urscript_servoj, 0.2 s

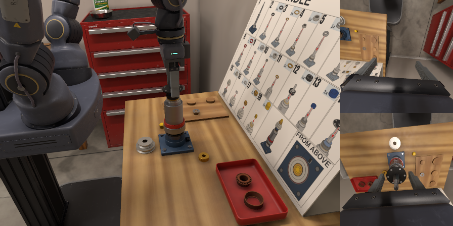R joints 1 17 6 108 -25 60 20, 415 -226 196, 0 0 -100, 1 100 0, 68. L joints -14 17 3 83 -20 86 20, 452 185 342, 0 0 -100, 0 100 0, 110. Torso joints 503. Base. Camera 337 -831 481, 9 85 -52, 99 -14 -5
servoj([0.0122, 0.2969, 0.1072, 1.8829, -0.4437, 1.0429, 0.3409]) # right
rq_move(98) # right
servoj([-0.2480, 0.2991, 0.0528, 1.4496, -0.3499, 1.5049, 0.3422]) # left
rq_move(0) # left
set_torso([0.503])
set_base([0.000, 0.000, 0.0000])

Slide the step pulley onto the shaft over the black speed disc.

servoj([0.0075, 0.2855, 0.1111, 1.8724, -0.4372, 1.0651, 0.3376]) # right
set_base([0.000, 0.000, 0.0003])
